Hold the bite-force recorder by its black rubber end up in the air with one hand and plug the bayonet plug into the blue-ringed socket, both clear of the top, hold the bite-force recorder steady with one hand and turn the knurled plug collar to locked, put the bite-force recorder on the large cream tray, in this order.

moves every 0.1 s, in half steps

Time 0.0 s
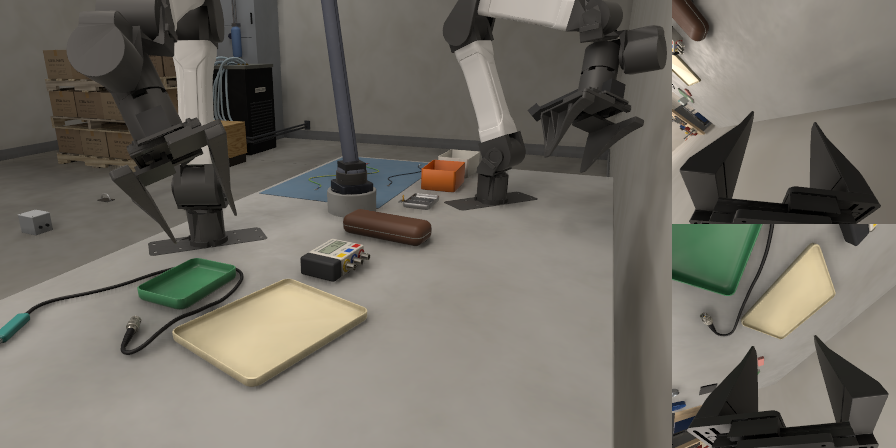C518 R461551397543584467586473543075 L597550475475585453592536515075

hold
R504498503504508503500 L489496494498508500500
R510496503507520505500 L473490488496518499500
R521494507513536510500 L447480477490538497500
R537488509516550514500 L420466463484558496500
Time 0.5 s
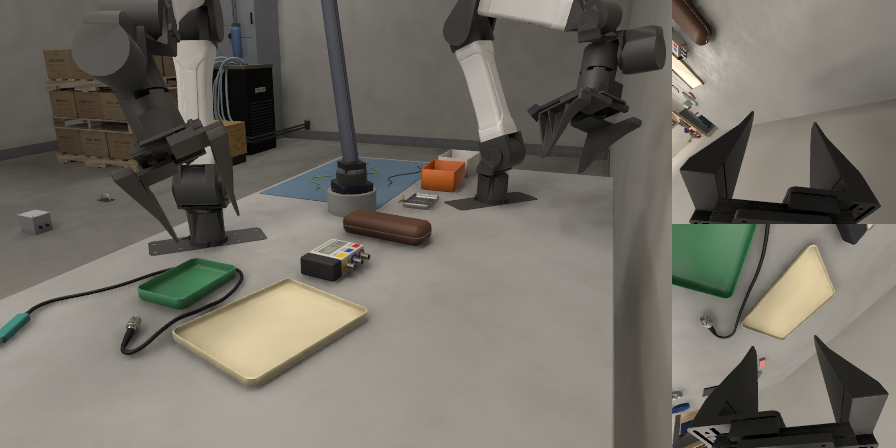C518 R462551397541585468588472539075 L595550474472585454593536510075

R553486513518564519500 L402456446476576495500
R564484517515574522500 L395444427468592496500
R571486524513584524500 L391452409464600499500
R570494536511590526500 L391470393466604501500
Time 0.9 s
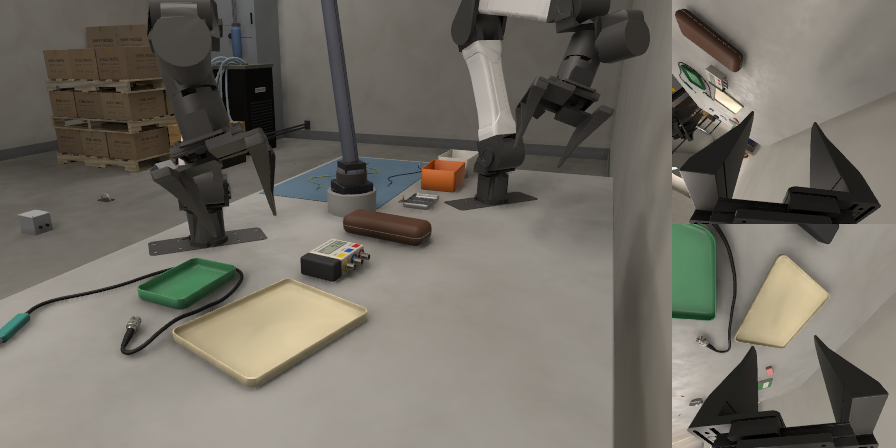C518 R472551400530590469595476521075 L583546467460582459591532475075

R564506547508592527500 L388496386467606504500
R555520554506594531500 L385512380465606503500
R542536562501592534500 L378520385463606503500
R529550570495588536500 L369524396463606505500
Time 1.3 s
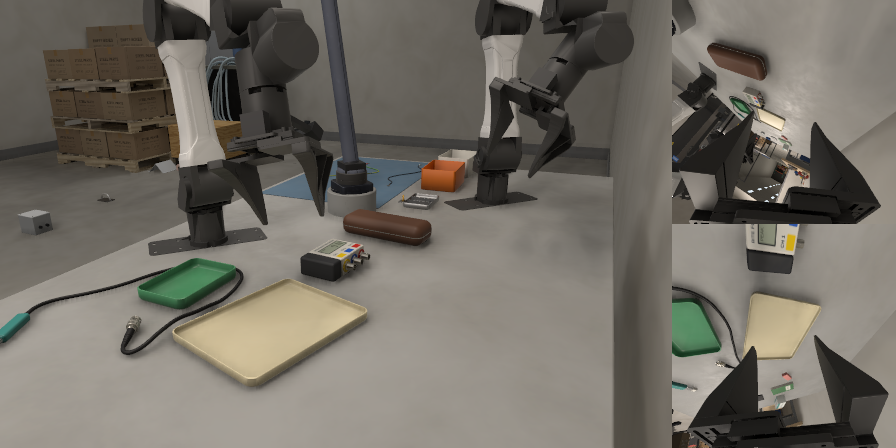C518 R485552409510594467598485489075 L566546454442578477567529432075

R515550569489578535500 L372528418467598506500
R504548561486566532500 L380528444475586505500
R491544549486552530500 L404526465483568506500
R481540538488540527500 L427520476487550504500
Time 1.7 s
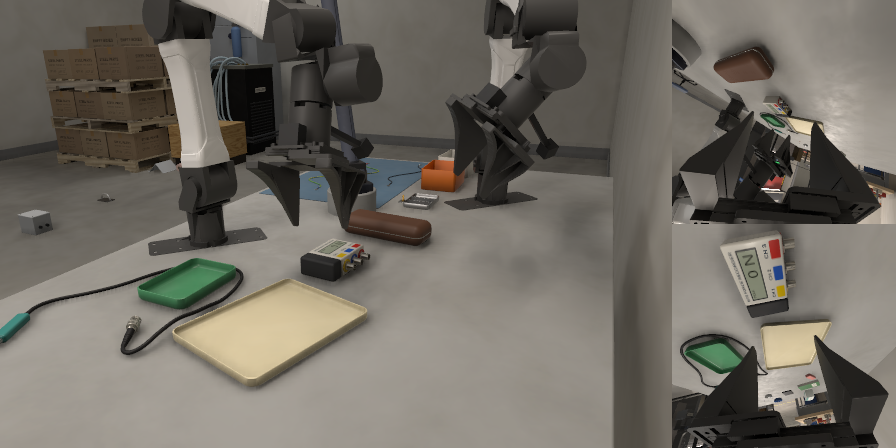C518 R492558420490593465593496463075 L549551443436577497529521407075

R478530525491528523500 L448514485491536505500
R478522515 L467508491
L476504495
R479514505498506512500 L484500496
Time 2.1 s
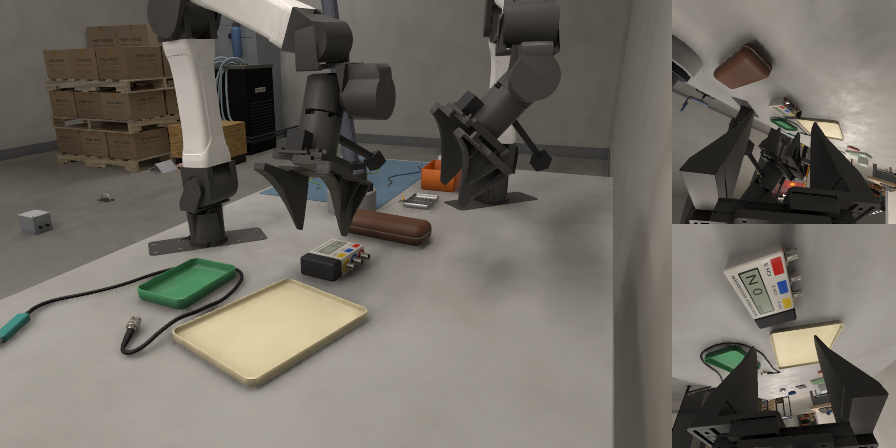C518 R493561423480591463588500452075 L542553441436577504513517402075

R481512506500504512500
hold
hold
R484522500500496512500
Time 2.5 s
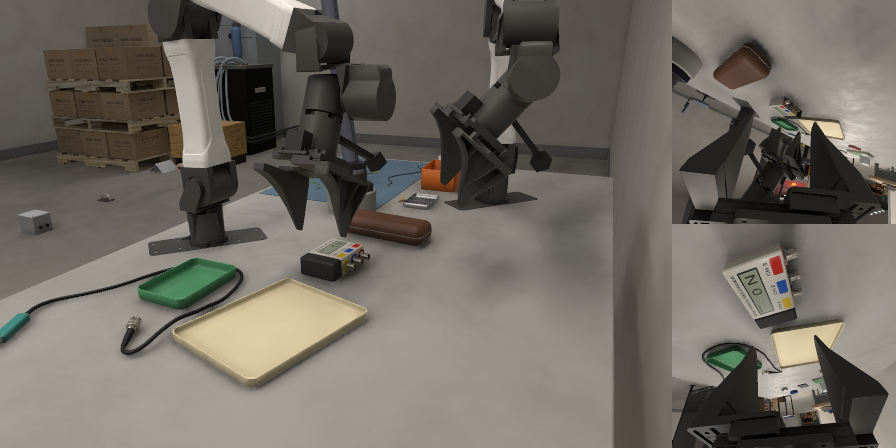C518 R492561423479591463587500451075 L542553440436576504513516402075

R487534492499488510500
R487554488499484510500
R488572486499484508500
R494578487497486506500
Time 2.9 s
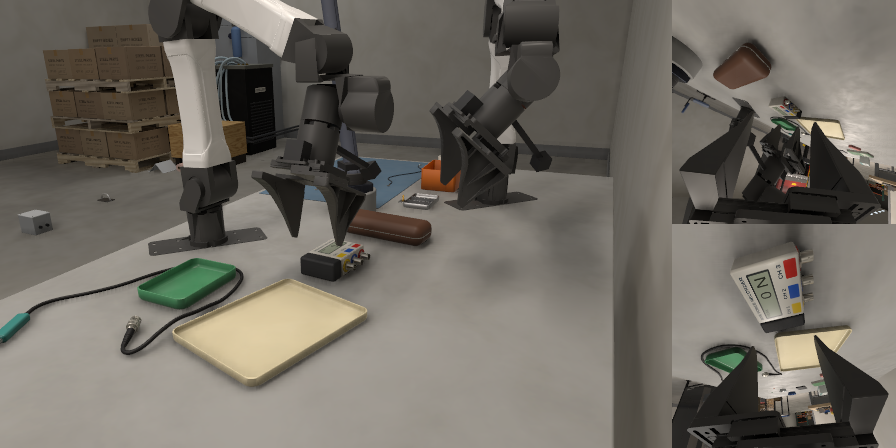C518 R490566424477591464589504454075 L542553440436576504513516402075

R498576488497492504500
R498564488
R495554493497498506460
R482552500500498512460
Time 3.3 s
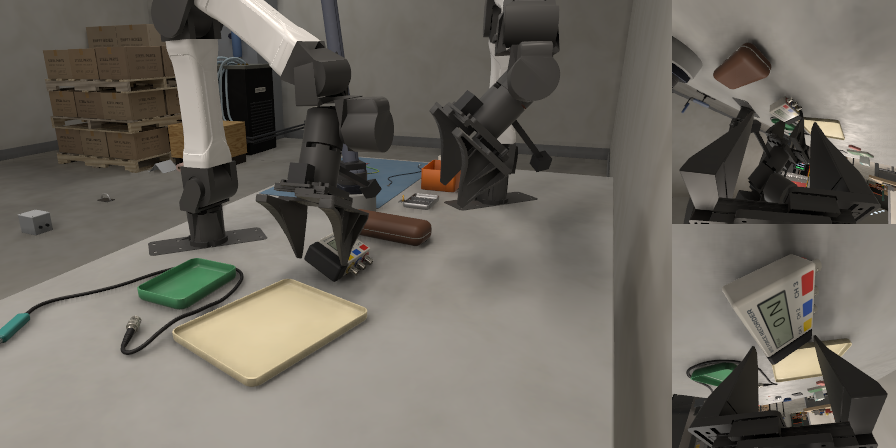C518 R493572422482590461590499456066 L542553440436576504513516402075

R471544508504498517460
R467560522514498518490
R497502506504500501490 L500500500500500500500
R487504518509498505490
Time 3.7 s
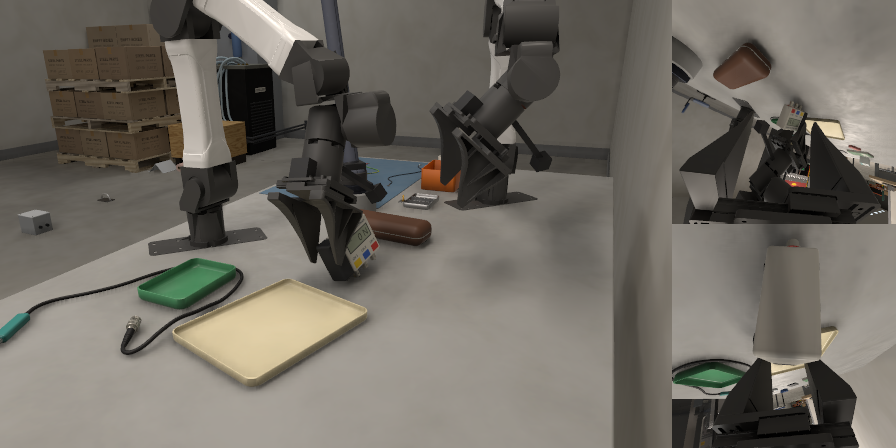C518 R494571417483587453589493456040 L542553440436576504513516402075

R501478508504496499490
R501480510504496499490
R498484512504496499490
R498484512504496499490
R499474510504496499490
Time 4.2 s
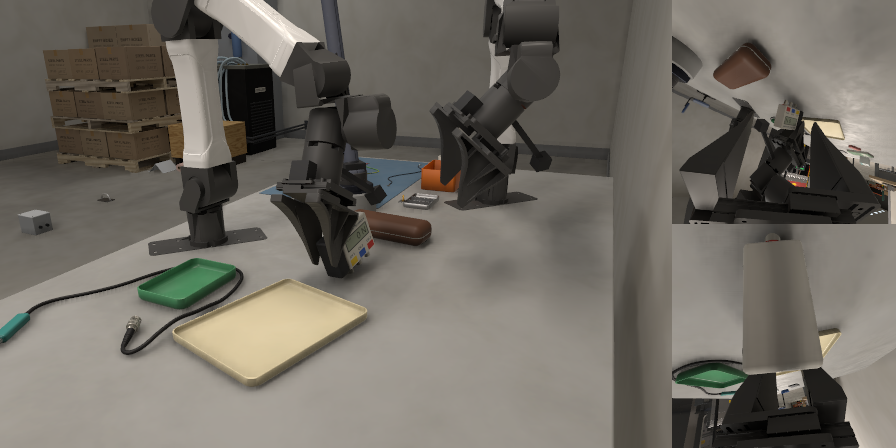C518 R494571418483587453589494455029 L542553440436577504513516402075

R501462508
R515450508505488493500
R535440507506480485500
R566436501506466469500
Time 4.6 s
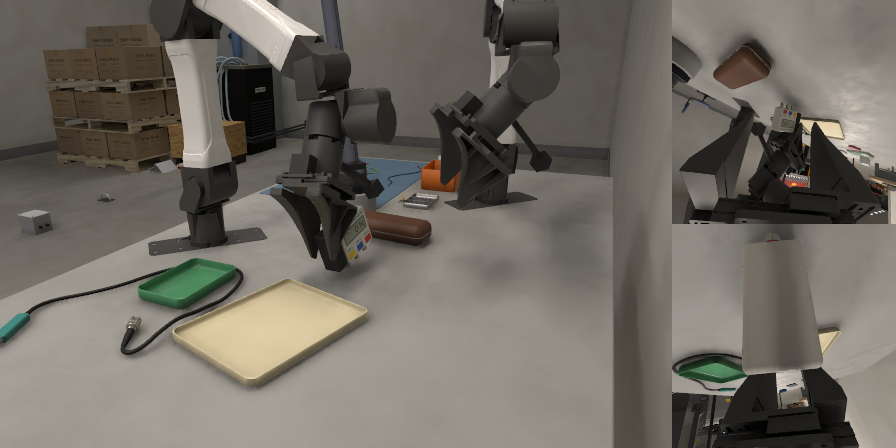C518 R494568418484588454591495458029 L542553440436577504513516402075

R591436496504450456500
R612438493503434446500
R633436488498424437500
R639438484495418433500
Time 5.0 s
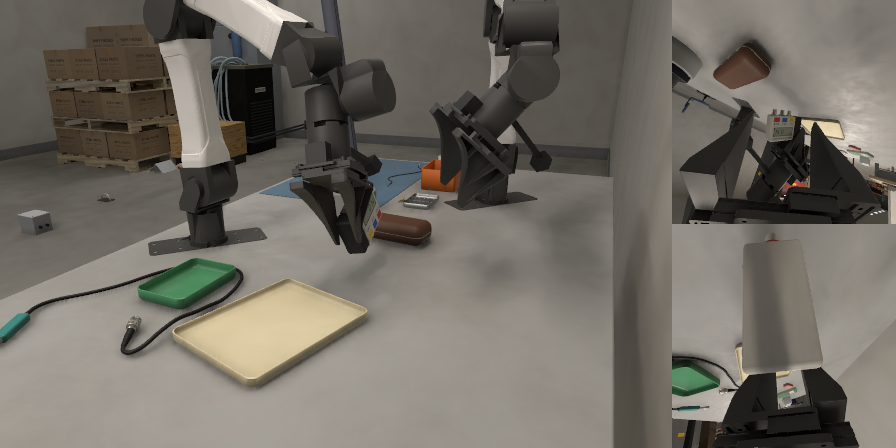C518 R504564418509590458596481481029 L542553440436577504513516402075

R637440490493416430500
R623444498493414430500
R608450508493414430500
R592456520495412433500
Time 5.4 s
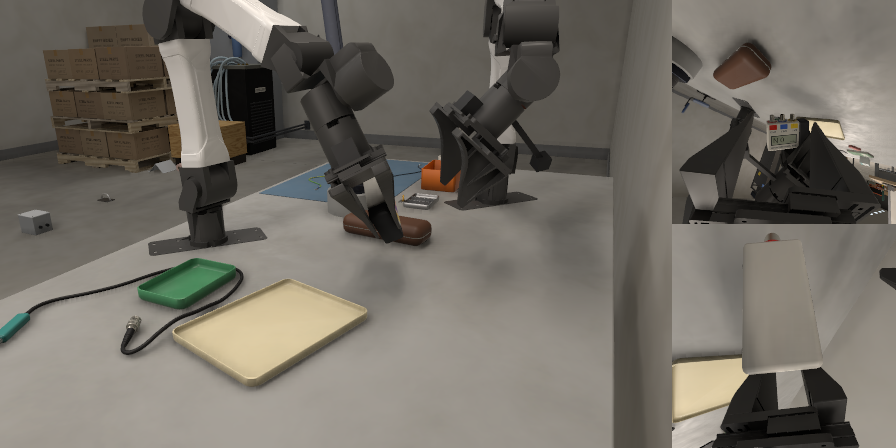C518 R518560418544584467590458512029 L542553440436577504513516402075

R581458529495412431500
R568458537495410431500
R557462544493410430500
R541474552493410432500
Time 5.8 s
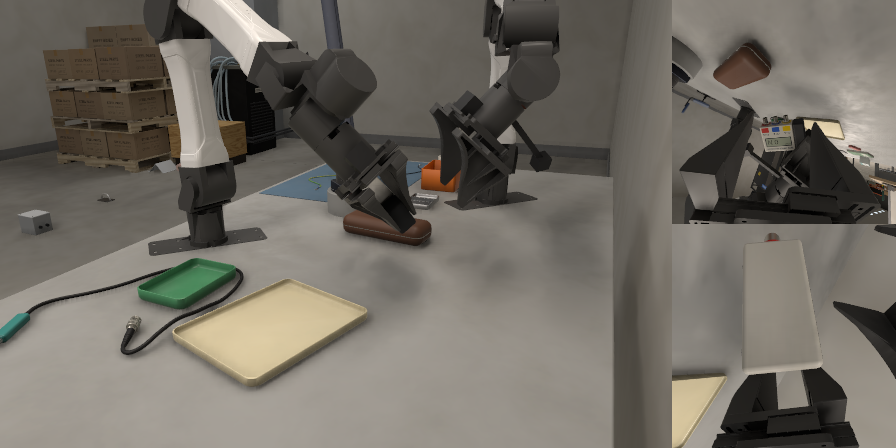C518 R524558420568571485571440537029 L542553440436577504513516402075

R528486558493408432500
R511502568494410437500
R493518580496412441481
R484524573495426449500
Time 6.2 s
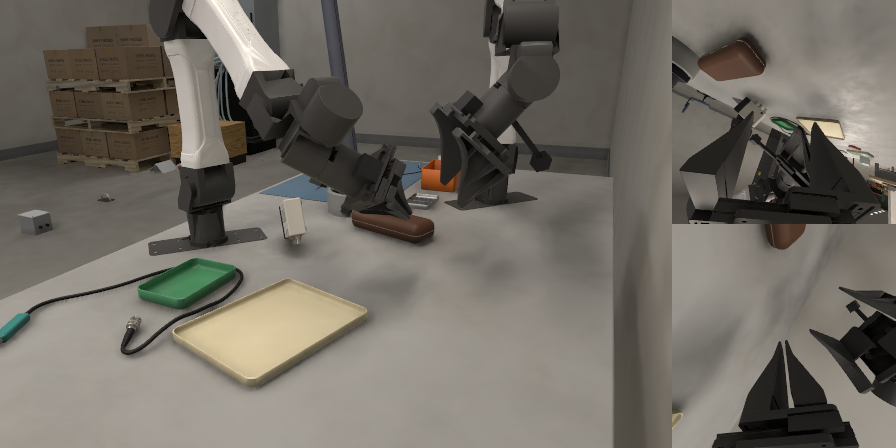C518 R526559429585549516532426559000 L542553440436577504513516402075

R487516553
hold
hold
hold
